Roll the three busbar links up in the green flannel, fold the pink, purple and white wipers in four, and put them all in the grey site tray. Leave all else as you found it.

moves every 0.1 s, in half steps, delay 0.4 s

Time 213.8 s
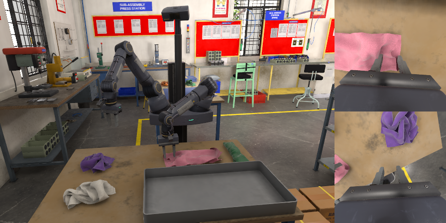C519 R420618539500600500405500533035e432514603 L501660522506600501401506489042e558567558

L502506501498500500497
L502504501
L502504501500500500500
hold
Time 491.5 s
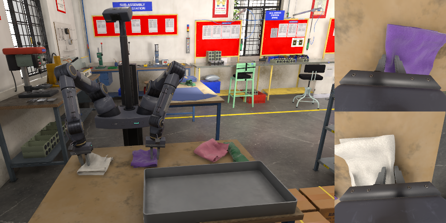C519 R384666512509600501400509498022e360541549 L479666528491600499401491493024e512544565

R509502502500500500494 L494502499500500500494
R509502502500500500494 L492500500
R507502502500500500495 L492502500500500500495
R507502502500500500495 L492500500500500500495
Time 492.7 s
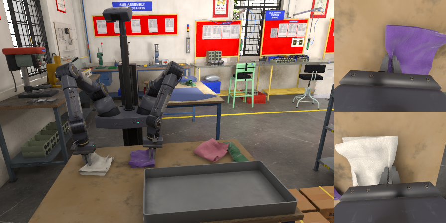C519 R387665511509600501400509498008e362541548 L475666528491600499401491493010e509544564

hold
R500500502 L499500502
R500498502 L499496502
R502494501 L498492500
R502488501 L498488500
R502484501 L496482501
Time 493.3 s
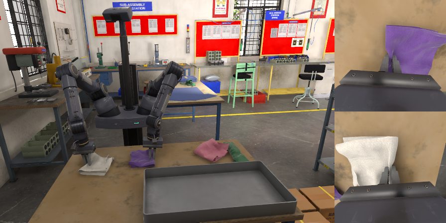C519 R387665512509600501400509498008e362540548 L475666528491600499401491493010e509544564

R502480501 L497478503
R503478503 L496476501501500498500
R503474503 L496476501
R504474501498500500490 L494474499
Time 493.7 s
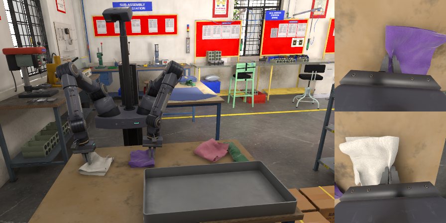C519 R388663512509600501400509498005e362539549 L475665528491600499401491493009e509543564

R506472501 L494474501
R507474502500500502500 L494474501
R504472501 L494472501
R504472501 L494472501
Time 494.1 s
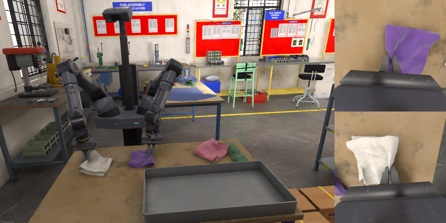C519 R388659512509600501400509498005e362536551 L474660528492600499401492493009e509540566

R506472501 L492472500
R511472502499498502500 L492472500501498498500
R513470501499498504500 L490470500501498496500
R515468503499498504500 L489466498501498496500
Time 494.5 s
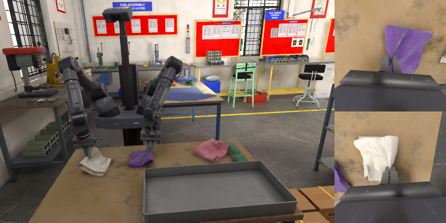C519 R390653512508600501400508498004e363533553 L472655527492600499401492493009e508537568

R515466501499498504500 L487464499501498496500
R515468503499496506500 L487464499501498494500
R515468501499496506500 L485464499501498494500
R516466500499496506500 L488464501501498494500
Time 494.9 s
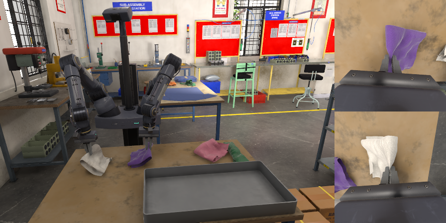C519 R392648512506600501400506497004e364529556 L471649527494600500401494492009e507533570

R514468499499494504500 L490466500
R512470499499494504500 L492468500499498496500
R508472500499494502500 L492472500
R506474499500494502500 L496474501
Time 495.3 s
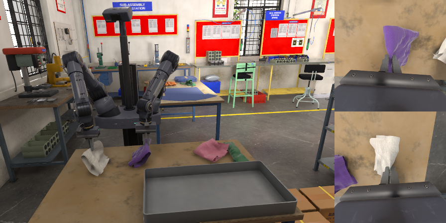C519 R395641511503600500400503494004e368526559 L468641527498600500401498490009e504529572

R501478498500492500500 L498476499
R501478496500490500500 L501478498
R499478494500486500500 L501478498
R500478492500482500500 L505478495
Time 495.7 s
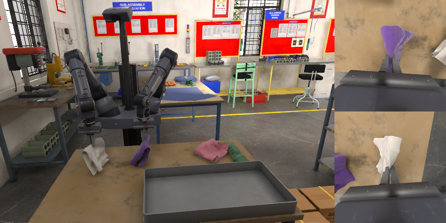C519 R397635511500600500400500490004e369523561 L466635526500600500401500489009e502526574

R500480490500478500500 L506478492e509500502
R501480487500476500500 L506480490e508502500
R501478487500474500500 L508478490
R501480485500470500500 L508478490
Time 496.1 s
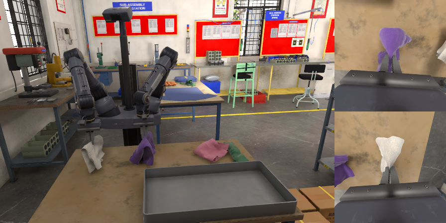C519 R398631509500600500402500482004e368522563 L466631525500600500401500489009e502524576

R499478486498468500500 L509478487
R500480484498466500500 L511480485
R500480484500464500500 L511480485
R500480482500462500500 L511480485
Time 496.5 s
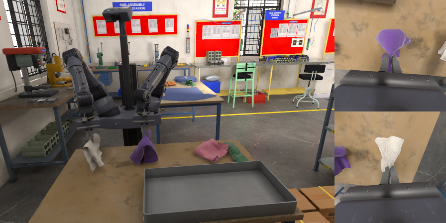C519 R398627507500600500406500465004e367522562 L468627523500600500401500489009e503524577

R500480482500462500500 L513480485500500498500
R502482481500462500500 L513482485
R500482482500460500500 L512482483
R500482482500460500500 L512482483
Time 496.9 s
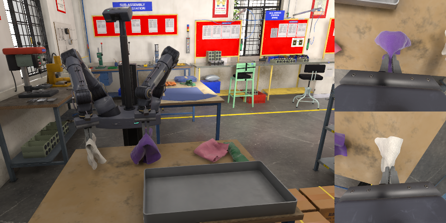C519 R398623503500600500418500443004e365523562 L470623520500600500401500489009e504524578

R500482482500460500500 L512484483
R502484481500460500500 L513484485
R500486482500462500500 L513486485
R500486482498462500500 L511486485
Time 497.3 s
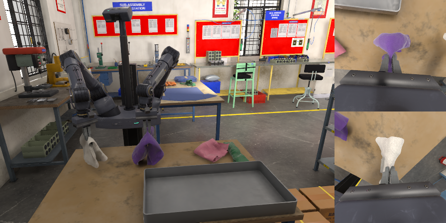C519 R398619498500600500437500423004e364525560 L473619516501600500401501489009e504524578

R500486484498464500500 L511486485
R500486484500466500500 L511486485
R499486486500468500500 L511488487
R499488486500470500500 L509490487
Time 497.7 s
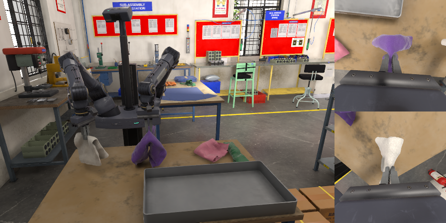C519 R398617495500600500458500409004e363527558 L475616513501600500401501489009e505525577

R499490488498472500500 L510490489
R500492490500474500500 L508490490
R500492492500478500500 L506492492
R500492492500482500500 L504492493
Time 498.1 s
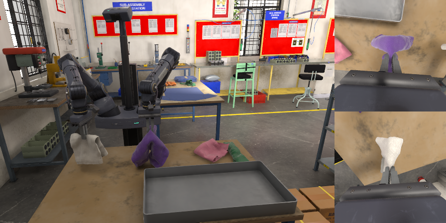C519 R398614490500600500483500401004e362529556 L477614509501600500401501489009e505526577

R501494494498486500500 L505494495
R500496498500490500500 L503496497
R500496500500494500500
R500496500500496500500
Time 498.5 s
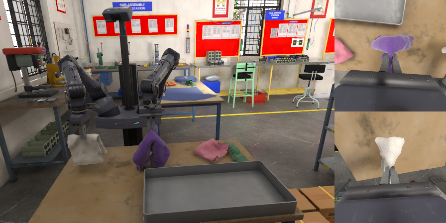C519 R398612488500600500501500400004e362531555 L479612506501600500401501489009e505526576

hold
hold
hold
hold
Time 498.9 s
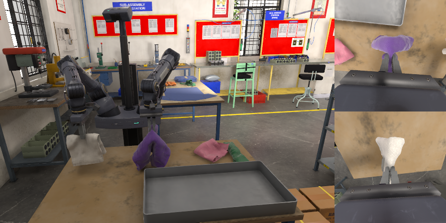C519 R398612487500600500507500400004e362532554 L480612506501600500401501489009e505527575

hold
hold
hold
R499498502500498500500 L500494502
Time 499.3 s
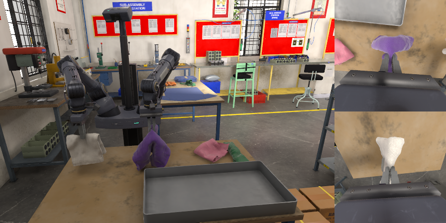C519 R398612487500600500507500400004e362532554 L480612506501600500401501489009e505527575

R499498502500496500500 L501492504
R498498500500492500500 L503488505
R500500500500488500500 L504484507
R498500499500484500500 L506478507
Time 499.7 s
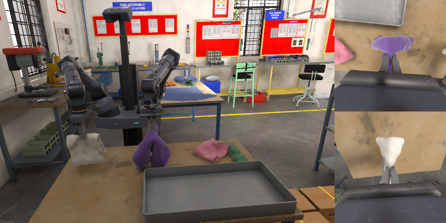C519 R398612487500600500507500400004e362532554 L480612506501600500401501489009e505527575

R498498499498482500500 L506476509
R497498497498480500500 L509472510
R498498499500478500500 L509470512
R495498497500474500500 L511466512
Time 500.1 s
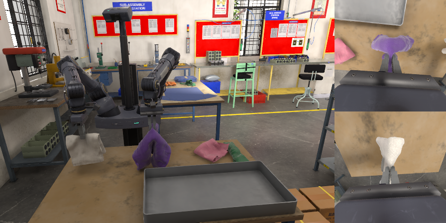C519 R398612486500600500514500401004e362532554 L480609506501600500401501489009e505526576

R495498497500472500500 L512466514
R497498497500472500500 L512464516
R497500495500470500500 L512464516
R497498495500470500500 L514464517
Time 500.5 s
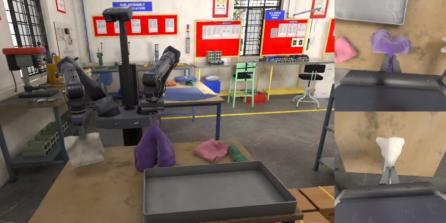C519 R397612486500600500526500403004e362533553 L482605508501600500401501489009e506523579

R495498495500470500500 L514464517
R495498495500470500500 L514466517
R495500495500468500500 L514466517
R497498495498470500500 L514470517
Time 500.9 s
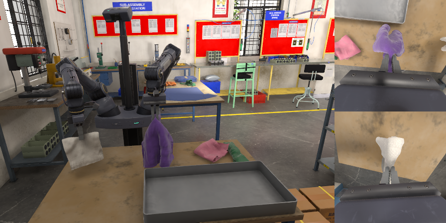C519 R396612484500600500547500412004e361534552 L485597510501600500401501489009e506521584

R497498497498472500500 L515470519e510496516
R497498497500474500500 L515476519
R495498497500474500500 L517478519
R495498495500474500500 L517482519
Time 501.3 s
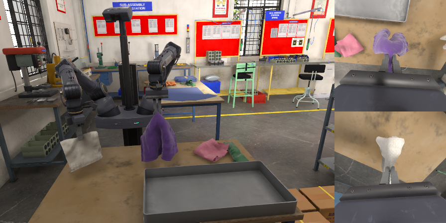C519 R395612483500600500565500424004e360536551 L488590513501600500401501489009e507518588

R493498496500476500500 L517484520
R495500497500474500500 L519484526
R495502497499474502500 L524484529
R495502495497472503500 L527484535
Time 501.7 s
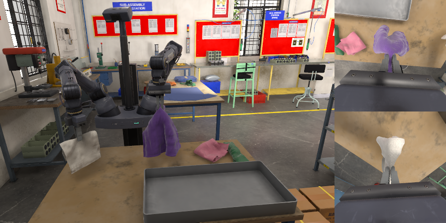C519 R395612481499600500578500437004e360538551 L491585517501600500401501489009e509516592

R492502494497472503500 L529484536
R493502496499470504500 L529486536
R493504496499470504500 L532486538
R492504494497470505500 L532486540502500500500
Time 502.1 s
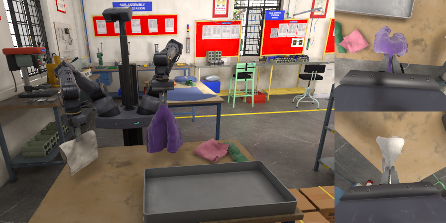C519 R393612480498600499588501452004e359539550 L495582522501600500401501489009e510514598

R492504494497472503500e492512494 L532486540
R493502496497474503500 L530488538
R491504496499476504500 L529488536
R493502496499476504500 L529488536
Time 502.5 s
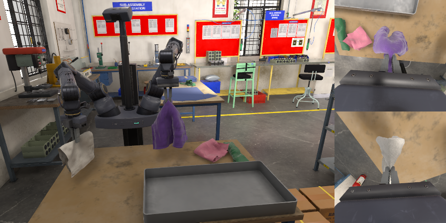C519 R392613479496600498596503472004e359540549 L502580529501600500401501489009e511512606

R493504496499476504500 L529488534
R493504498497478503500 L525490533
R496504499497482503500 L522492530
R496502499499484502500 L518492524
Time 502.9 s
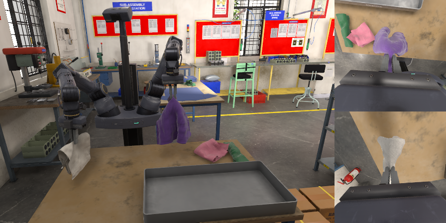C519 R390614477494600495599505489004e358541549 L508577536501600501401501489009e511509613

R495500497499488502500 L515494519
R496500499499492502500 L510496514
R498500500500494500500 L507498511
R499498502500496500500
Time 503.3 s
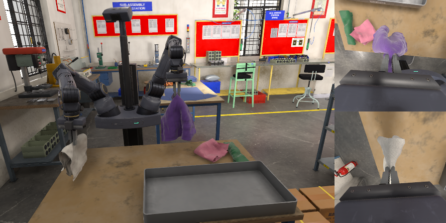C519 R389615476492599493600508504004e357542549 L513576542501600500401501489009e510508619

hold
L499498502
hold
hold
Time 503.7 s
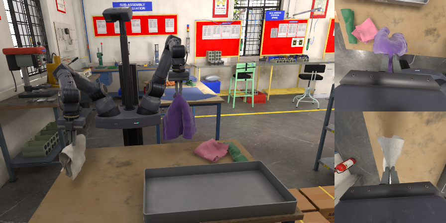C519 R389615476492599492599509509004e357542548 L515575544501600501401501489009e509507622

hold
hold
hold
R500500502
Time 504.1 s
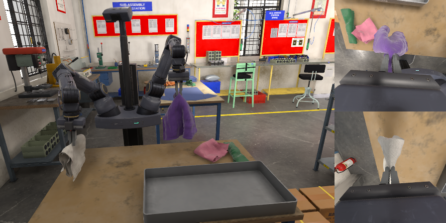C519 R389615476492599492599509510004e357542548 L515575545501600501401501489009e509507622

hold
hold
hold
hold
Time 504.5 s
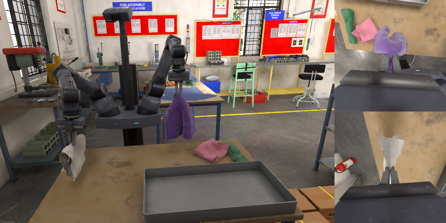C519 R389615476492599492599509510004e357542548 L515575545501600501401501489009e509507622

hold
hold
hold
hold
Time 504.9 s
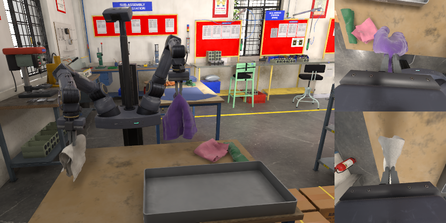C519 R389615476492599492599509510004e357542548 L515575545501600501401501489009e509507622

hold
hold
hold
hold
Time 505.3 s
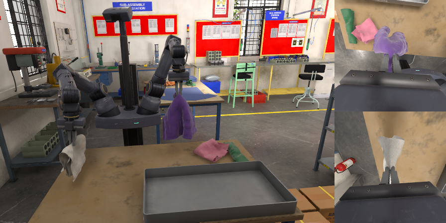C519 R389615476492599492599509510004e357542548 L515575545501600501401501489009e509507622

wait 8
R499492502
R500486500
R500478500
R502472500
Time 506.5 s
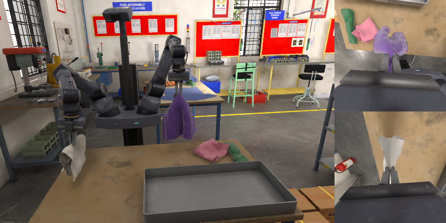C519 R389615476492599492599509510004e357542548 L515575545501600501401501489009e509507622

R502468500
R500470498
R500476498
R498482500
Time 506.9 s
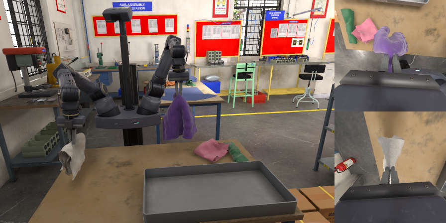C519 R389613475492599492599509509004e357541549 L515575545501600501401501489009e509507622

hold
hold
hold
hold
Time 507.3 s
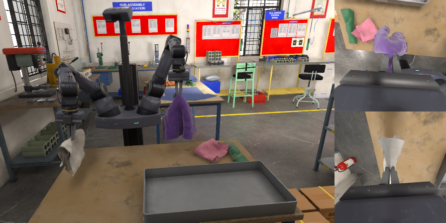C519 R389607475492599492599509510004e359540549 L515575545501600501401501489009e509507622

R500498502
hold
B501502500
B503509500
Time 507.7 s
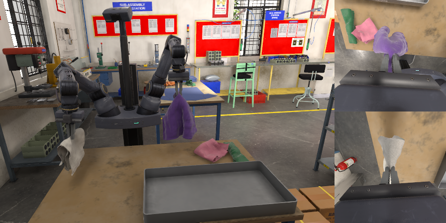C519 R389607475492599492599509510004e359540549 L515575545501600501401501489009e509507622

B507518500
B511528500
B514537500
B517546500
B520552501
B523559501
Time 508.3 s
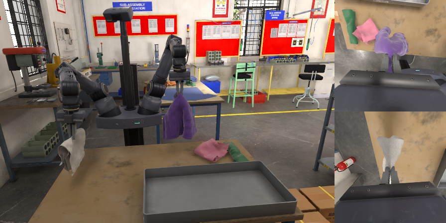C519 R392607474492599492599509509004e362540548 L518575544501600501401501489009e512507621

B524562501
B525566500
B526567500
B527568500
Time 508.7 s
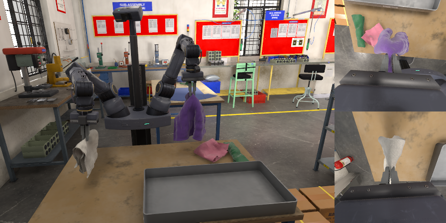C519 R411607469492599492599509510004e381540543 L537575539501600501401501489009e531507616

B526567501
B524563501
B523560501
B521554500
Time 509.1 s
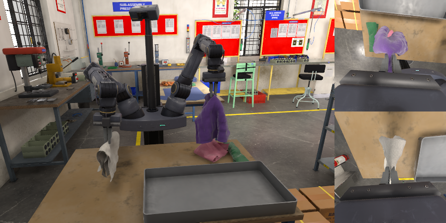C519 R439607462492599492599509510004e408540536 L564575532501600501401501489009e558507609

B518547501
B515540500
B512530500
B508520500
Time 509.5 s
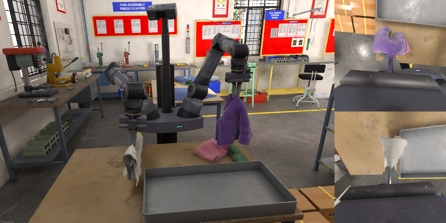C519 R466606454492599492599509510004e435540529 L592575525501600501401501489009e585507602

B504511501
hold
hold
hold
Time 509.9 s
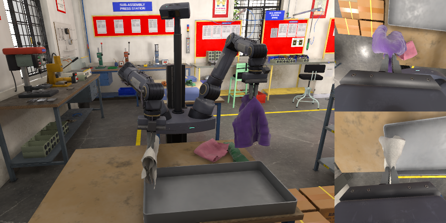C519 R483607450491599492599509510004e453540524 L609575520500600501401500489009e603507598

hold
hold
hold
hold
